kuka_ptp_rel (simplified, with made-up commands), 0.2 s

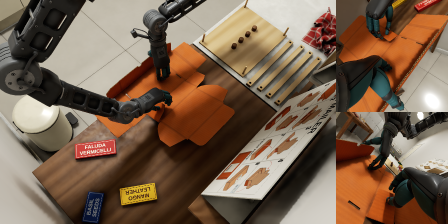R joints 8 58 -81 97 -36 27 28, 150 -142 57, 12 41 -90, -26 89 37, 21, tips 15 29 124, 21 65 125, 4 65 125, -13 66 122. L joints -19 13 -84 91 -37 -74 86, -24 -62 36, -32 3 -95, -94 11 32, 96, tips 15 10 123, 21 -103 125, 5 -106 125, -12 -105 122. Torso joints 599. Base. Camera 580 -443 1079, -34 27 -90, 53 84 5

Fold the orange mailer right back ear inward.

R: PTP_REL {A1 -4.64, A2 6.98, A3 2.26, A4 6.32, A5 2.72, A6 -0.16, A7 -4.34}
R: GRIP(50.9)
R: SET_thumb({thumb_x -0.1, thumb_y -5.7, thumb_z 0.1})
R: SET_ring({ring_x 0.0, ring_y 2.8, ring_z 0.1})
L: PTP_REL {A1 0.04, A2 0.20, A3 0.05, A4 0.21, A5 0.04, A6 -0.03, A7 -0.07}
